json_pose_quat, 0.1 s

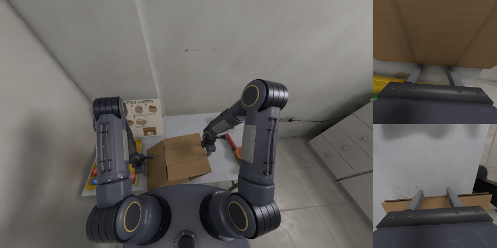R 405 -153 119, 0 -2 -100, -99 -16 1, 59. L 336 266 13, 1 -6 -100, -99 -16 0, 60. Base. Camera 48 -3 867, 61 -2 -79, -4 -100 0
{"right": {"position": [0.405, -0.153, 0.119], "rotation": [0.009, 0.762, -0.648, 0.007], "gripper": 0.059}, "left": {"position": [0.336, 0.266, 0.013], "rotation": [0.020, 0.762, -0.646, 0.022], "gripper": 0.060}, "base": [0.000, 0.000, 0.000]}

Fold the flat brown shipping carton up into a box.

{"right": {"position": [0.402, -0.126, 0.141], "rotation": [0.000, 0.762, -0.648, -0.001]}, "left": {"position": [0.340, 0.259, 0.016], "rotation": [0.045, 0.760, -0.647, 0.049]}}
